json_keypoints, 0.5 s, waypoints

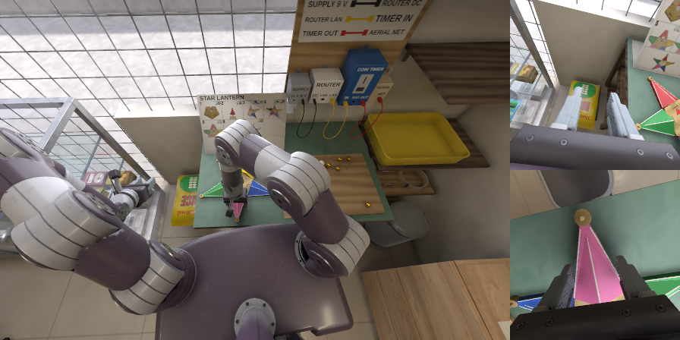R 338 16 33, 0 0 -100, 15 99 0, 64. L 418 345 200, 78 -7 -62, -9 -100 0, 40. Base. Camera 8 -9 884, 50 -8 -86, -16 -99 0
{"right": {"points": [337.2, 16.7, 152.6, 331.4, -24.9, 32.6, 343.8, 57.8, 32.5]}, "left": {"points": [324.6, 353.8, 274.9, 415.3, 315.2, 200.3, 420.8, 374.7, 200.1]}, "base": [0.0, 0.0, 0.000]}

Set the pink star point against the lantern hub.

{"right": {"points": [336.8, 16.6, 143.2, 331.0, -24.2, 23.3, 343.0, 56.7, 23.1]}, "left": {"points": [324.6, 353.9, 274.9, 415.3, 315.3, 200.3, 420.7, 374.8, 200.1]}}
